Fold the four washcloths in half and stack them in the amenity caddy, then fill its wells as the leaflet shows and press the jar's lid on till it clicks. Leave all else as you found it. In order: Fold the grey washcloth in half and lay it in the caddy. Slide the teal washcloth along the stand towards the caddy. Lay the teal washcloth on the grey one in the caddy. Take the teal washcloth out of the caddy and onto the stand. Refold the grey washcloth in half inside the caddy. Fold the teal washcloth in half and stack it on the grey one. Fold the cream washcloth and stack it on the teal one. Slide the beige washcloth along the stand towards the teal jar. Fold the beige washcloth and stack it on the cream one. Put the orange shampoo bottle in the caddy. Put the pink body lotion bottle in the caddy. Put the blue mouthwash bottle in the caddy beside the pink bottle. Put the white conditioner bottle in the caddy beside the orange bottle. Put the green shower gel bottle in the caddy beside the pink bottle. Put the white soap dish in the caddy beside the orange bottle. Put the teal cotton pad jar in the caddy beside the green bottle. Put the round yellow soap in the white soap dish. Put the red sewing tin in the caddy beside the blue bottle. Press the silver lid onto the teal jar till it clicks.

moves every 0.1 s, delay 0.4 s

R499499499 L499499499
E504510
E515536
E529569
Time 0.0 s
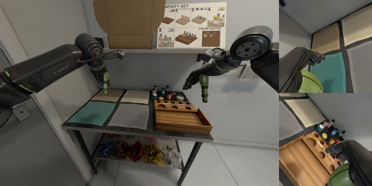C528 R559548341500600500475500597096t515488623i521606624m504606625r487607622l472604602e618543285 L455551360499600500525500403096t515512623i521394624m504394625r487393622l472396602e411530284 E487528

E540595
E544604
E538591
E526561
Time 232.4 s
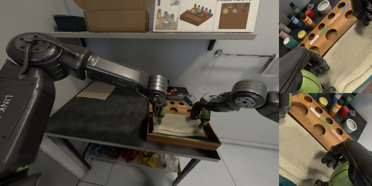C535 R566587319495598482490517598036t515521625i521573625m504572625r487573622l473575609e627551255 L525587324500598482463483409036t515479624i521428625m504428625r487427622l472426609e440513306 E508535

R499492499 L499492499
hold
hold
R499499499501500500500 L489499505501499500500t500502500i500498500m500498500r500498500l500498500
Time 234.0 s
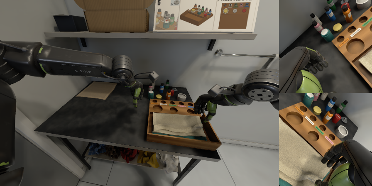C535 R567580319495599489491510599036t515521625i521573625m504572625r487573622l473575609e629549252 L492578345502600490475491404058t515489624i521417625m504417625r487416622l472413609e411516299 E508535

R501504498503501500500 L463507531502495500500t500505500i500496500m500496500r500496500l500496499
R502504498503501500500 L463508531502495501500t500505500i500495500m500495500r500495500l500496499
R502505498 L464509532502495501500t500505500i500495500m500495500r500496500e493510500
R501506498502500500500 L465509532502495500500t500505500i500495500m500495500r500495500l500496498e496508501
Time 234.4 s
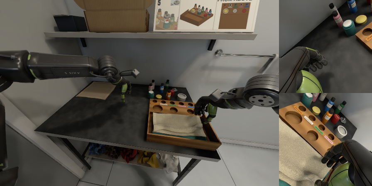C535 R568582319495600493492507599036t515521625i521573625m504572625r487573622l473575609e630550250 L476580358503600494481494402069t515495624i521411625m504411625r487410622l472409608e402521297 E508535

R501505499502500500500 L466509533502495500500t500505500i500495500m500495500r500495500l500495498
R501506499 L467509534502496500500t500504500i500496500m500496500r500495500l500495497
R500506498501500500500 L469509534502496500500t501505500i500496500m500495500r500495500l500495497
R500507498 L469510534502496501500
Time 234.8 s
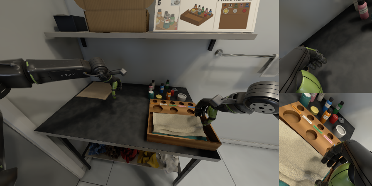C535 R569584319495600496493503600036t515521625i521573625m504572625r487573622l473575609e631551247 L460585372502600496488496401081t515501624i521405625m504405625r487405622l472406607e399526297 E508535

R500508499501500500500 L470511535502496501500t500504499i500497500m500495500r500496500l500498499
R501509499 L471512536502496501500i500498500m500497500
R500509499501500500500 L472513537502496501500t500503499i500497499m500497500r500497500l500499500
R500508499 L475512533502496501500
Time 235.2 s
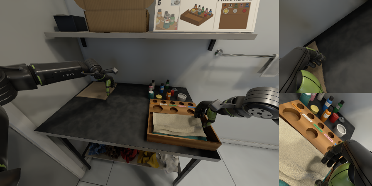C535 R569587319494600498493501600036t515521625i521573625m504572625r487573622l473575609e631552245 L446589387502600498495498400094t515508624i521399625m504399626r487398622l472400604e400532300 E508535

R500507499 L479510529m500498500r500498500l500498499
R500505499 L485507522502498500500t500501500i500497499l500498499
R500504499 L490505515
L494502507
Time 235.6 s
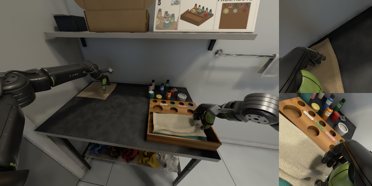C535 R569592319494600499493500600036t515521625i521573625m504572625r487573622l473575609e631554244 L433595402501600500500500400096t515511623i521397625m504395626r487395622l472398603e407539307 E508535

hold
hold
hold
hold
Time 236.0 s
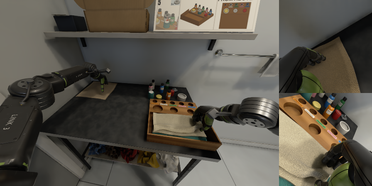C535 R569594319494600499493500600036t515521625i521573625m504572625r487573622l473575609e632554244 L427599411501600501503501400096t515512623i521396625m504394626r487393622l472396603e414545311 E508535

hold
L501498500
hold
hold
hold
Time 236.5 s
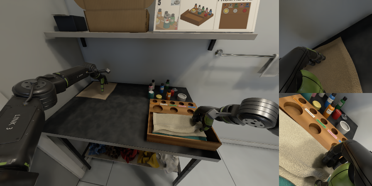C535 R569594319494600499493500600036t515521625i521573625m504572625r487573622l473575609e632554244 L427599411501600501503501400096t515512623i521396625m504394626r487393622l472396602e413545311 E508535

Rt500505500i500495500m500495500r500495500l499496500
R500500499
Rt500505500i500495500m500495500r500495500l500495500
Rt500505500i500495500m500494500r500495500l500495500
Rt500505500i500495500m500495500r500495500l500495500
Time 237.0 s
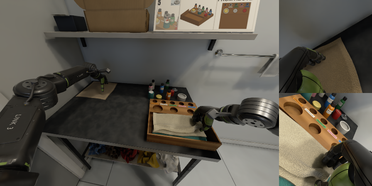C535 R569594319494600499493500600036t515521625i521573625m504572625r487572622l473575609e632554244 L427598411501600502503502400096t515512623i521396625m504394626r487393622l472396602e414545311 E508535

Rt500505500i500494500m500494500r500495500l500495500
Rt500505500i500494500m500494500r500495500l500495500
Rt500505500i500494500m500494500r500495500l500495500
Rt500505500i500494500m500494500r500495500l500495500
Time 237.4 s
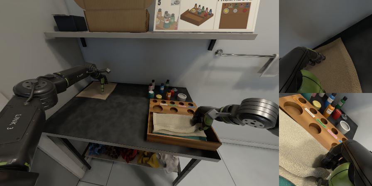C535 R569594319494600499493500600023t515528625i521566626m504565626r487566622l472568609e632554244 L427598411501600502503502400096t515512623i521396625m504394626r487393622l472396602e414545311 E508535

Rt500505500i500494500m500494500r500495500l500495500
Rt500505500i500494500m500494500r500495500l500495500
Rt500506499i500493499m500494499r500494500l500495500
Rt500507499i500492499m500493499r500494500l500494500
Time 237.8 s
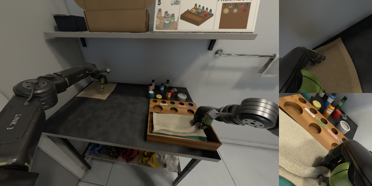C535 R569594319494600499493500600010t515533625i521559626m504558626r487559622l472562609e632554244 L427598411501600502503502400096t515512623i521396625m504394626r487393622l472396602e414545311 E508535

Rt500504499i500492498m500493499r500494500l500494500
Rt501516495i499491497m501495497r500495500l500494500
Rt502529489i498485494m501492495
Rt504538483i497480491m501490494
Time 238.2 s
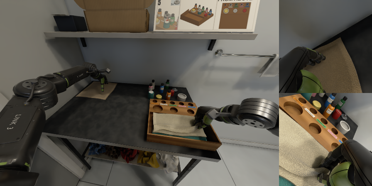C535 R569594319494600499493500600004t515535625i521554626m504553626r487553622l472556609e632554244 L427598411501600502503502400096t515512623i521396625m504394626r487393622l472396602e414545311 E508535

hold
Ri497480491
hold
R499499499500501500500t504536483i497479491m503489495
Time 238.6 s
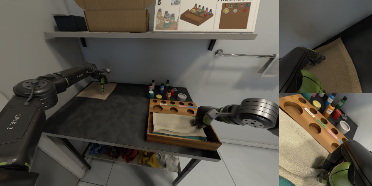C535 R569594319494600499493500600001t516536625i522552626m504551626r487547622l472550609e632554244 L427598411501600502503502400096t515512623i521396625m504394626r487393622l472396602e414545311 E508535

R499497500499503501500
R500495500497505502500m503489494
R500493501494507503500t504537483m502489494
R500493502492508503500
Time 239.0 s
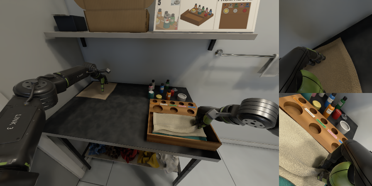C535 R569594319494600499493500600000t515536625i522553626m502551626r487547622l472549609e631554244 L427598411501600502503502400096t515512623i521396625m504394626r487393622l472396602e414545311 E508535

R500492502491506502500
R499492502491503501500
R499493502491501500500i497479491
R499494502490500500500
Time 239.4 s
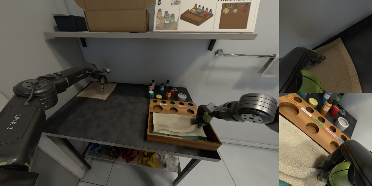C535 R569592319490599492503508600000t515536626i521552626m503550626r487547622l472549609e630553248 L427598411501600502503502400096t515512623i521396625m504394626r487393622l472396602e414545311 E508535

R499494502489500500500m502489494
R499494502488500499500t504538482m502488494
R499495502489499499500
R498496501491499499500
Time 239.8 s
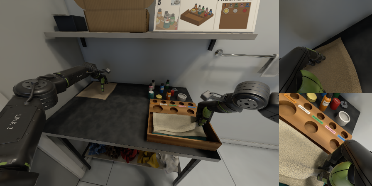C535 R569589320489597478505522597000t515536626i522551626m503550626r487547622l472549609e628552254 L427598411501600502503502400096t515512623i521396625m504394626r487393622l472396602e414545311 E508535

R499497501493499499500t504539482
R499497500495499499500
R500498499497500499500
R500499499
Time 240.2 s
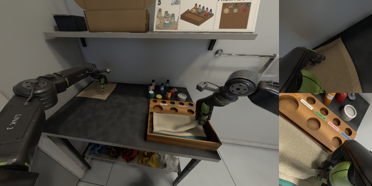C535 R569587320491592463505538592000t515536626i522551626m502549626r487547622l472549609e625550262 L427599411501600502503501400096t515512623i521396625m504394626r487393622l472396602e414545311 E508535

hold
hold
hold
hold
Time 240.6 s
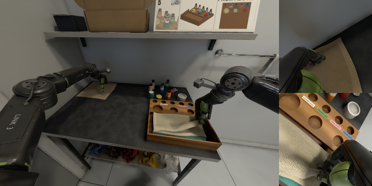C535 R568587320492590458505542590000t515536626i522551626m502549626r487547622l472549609e623549264 L427598411501600502503502400096t515512623i521396625m504394626r487393622l472396602e414545311 E508535

hold
R501499499
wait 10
Rt503535484i497483492m503491495r500502500l499501500
Rt501516493i498498498m501504498r500507500l498509501
Rt500490499i500519501m501522501r498524501l498521501
Rt500480499i500524499m501526500r500525501l501528500
Rt500476499i500524498m502522499r501518500
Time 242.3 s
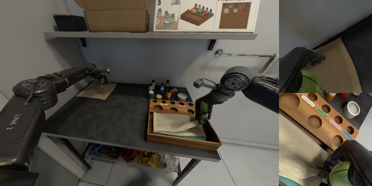C535 R569587320492590458505542591000t515536626i522551626m502549626r487547622l472549609e623549264 L427598411501600502503502400096t515512623i521396625m504394626r487393622l472396602e414545311 E508535

Rt500485499i499513498r502508499
Rt500495500i500504500r501506499l501504499
Rm500501500
hold
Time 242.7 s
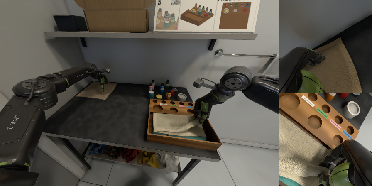C535 R569587320492590458505542590030t515525625i521570626m503571627r486570623l471573610e623549264 L427598411501600502503502400096t515512623i521396625m504394626r487393622l472396602e414545311 E508535

hold
hold
hold
hold
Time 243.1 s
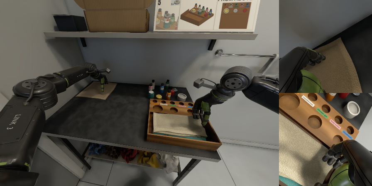C535 R569587320492590458505542590047t515516625i521578625m504578625r488577622l473580609e623549264 L427598411501600502503502400096t515512623i521396625m504394626r487393622l472396602e414545311 E508535

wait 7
R500498499497501500500e498496503
R500497500491503501500e493495511
R499494502486505501500
R499493502483506501500
R499490502485506500500
R499488501489505501500
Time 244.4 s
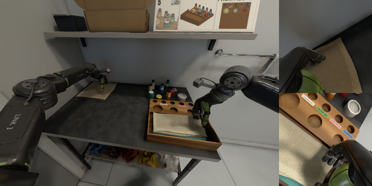C535 R569586320491588453507548588047t515516625i521578626m504578625r488578622l473580609e622548266 L427598411501600502503502400096t515512623i521396625m504394626r487393622l472396602e414545311 E508535

R498486501494504501500
R496484501500503501500
R493482501506501501500
R491482501510500501500
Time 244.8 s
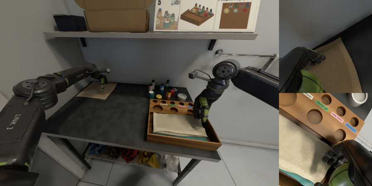C535 R568582321485576436513565575047t515516625i521578626m504578625r488578622l473580609e617546273 L427599411501600501503501400096t515512623i521396625m504394626r487393622l472396602e414545311 E508535

R491484501512500501500
R492487500511499501500
R495491499508499500500
Re501495497
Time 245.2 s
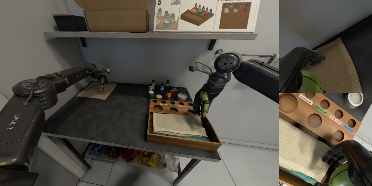C535 R565575322482579441514561578047t515516625i521578626m504578625r488578622l473580609e616544273 L427598411501600502503502400096t515512623i521396625m504394626r487393622l472396602e414544311 E508535

hold
hold
hold
Li500497499
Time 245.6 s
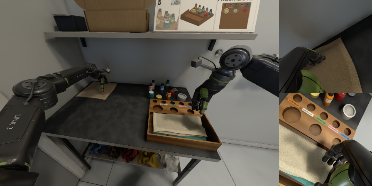C535 R563572322483585451513551585047t515516625i521578626m504578625r488578622l473580609e617542271 L427598411501600502503502400096t515512623i521396625m504394626r487393622l472396602e414545311 E508535

Lt500506498i500491496m500496498r501499499l500499500
Lt500514493i500483491m500489494r500492495l499496497
Lt502520488i500479486m500481487r501488492l499492494
Lt503519486i500482487m500481485r500480486l498483486
Lt500512489i500489489r500486490l498481483
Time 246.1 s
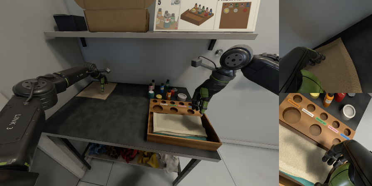C535 R563572322482585451513551585047t515516625i521578626m504578625r488578622l473580609e618541271 L427598411501600502503502400096t515513623i521393624m504393625r487393622l472396602e414544311 E508535

Lt501506494m500493494
Lt497501498r500495495
Lt498500499l499497497
L500501499t499500499r500497497
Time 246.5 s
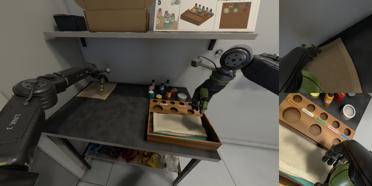C535 R563572322482585451513551585047t515516625i521578626m504578625r488578622l473580609e618541271 L427598411501600502503502400096t517535609i521373610m504373610r488375609l471382592e414544311 E508535

L500505499500499500500
L499511499
L499516500
L499520500500500501500
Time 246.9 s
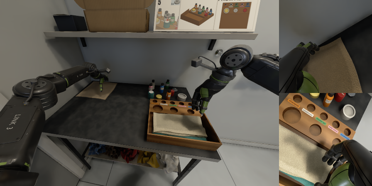C535 R563572322482585451513551585047t515516625i521578626m504578625r488578622l473580609e618541271 L427599411501600502503502400096t515536606i521371607m503370608r487370605l470376585e414545311 E508535

L500521500
L499517500
L499510499500499500500
R500499499 L499505499
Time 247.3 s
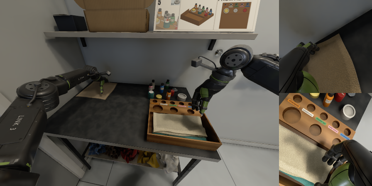C535 R563572322482585451513551585047t515516625i521578626m504578625r488578622l473580609e618541271 L426605412500600501503501400096t515536606i521371607m503370608r487369604l470376585e414548312 E508535

L499504499
Lt500499501
hold
Li500499499m500499500
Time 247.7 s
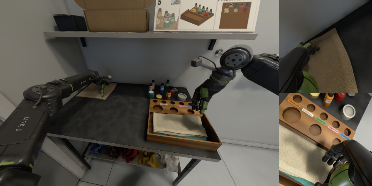C535 R563572322482585451513551585047t515516625i521578626m504578625r488578622l473580609e617541271 L426611412500600501504501400096t515537605i521371607m504370608r487369604l470376585e415551312 E508535

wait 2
R497499501502500500500 L506504497t500499502
R493499503503499500500 L513504496
R490499504505498499500 L521503494
R489498504506497498500 L527503493t506500501
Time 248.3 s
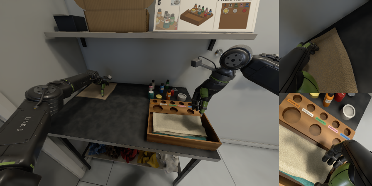C535 R563572323482585451513551585047t515516625i521578626m504578625r488578622l473580609e617541271 L426611412500600501504501400096t515537605i521370607m504370608r487369604l470376585e416551313 E508535

R489498505507497498500 L531503493t509500501i500501501e505492501
R489499505507497499500 L532503493t511500500m502502501e508490502
R489499505506497499500 L531503493t512500500
R489499505506497499500 L530503493t513500500m503503501
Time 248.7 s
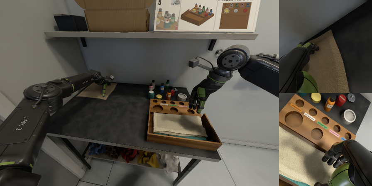C535 R559572325485589456511545588047t515516625i521578626m504578625r488578622l473580609e617541273 L433611410500600501504501400096t508536607i521370606m503368607r487369604l470376585e416549312 E508535

R489498505506498499500 L528503493t510499501m503503502
R491499503505498499500 L526502494t509499501
R494499502504499499500 L520502495
R496499502503499500500 L515502496t506498502m503503502
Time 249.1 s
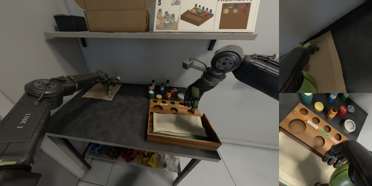C535 R555572327488593464508537593047t515516625i521578626m504578625r488578622l473580609e615541275 L444611408500600501504501400096t514537605i521370607m503368607r487369604l469376585e419545313 E508535

Lt504498502
Lt503497502
R500500499
L503503498t502497502m503503502
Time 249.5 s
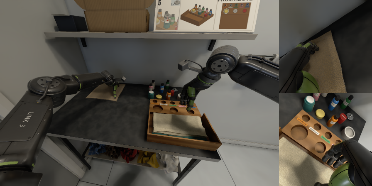C535 R551572329490595470506531595047t515516625i521578626m504578625r488578622l473580609e614540276 L452611407500600501504501400096t518537605i521370607m503369608r487369604l469376585e421544314 E508535

L504503498
R498499501501500500500 L510503496t501497502
R495500504503499499500 L518503495
R492501506504498499500 L527503493
R490502507505498500500 L532503492
R489502508505497500500 L535503492
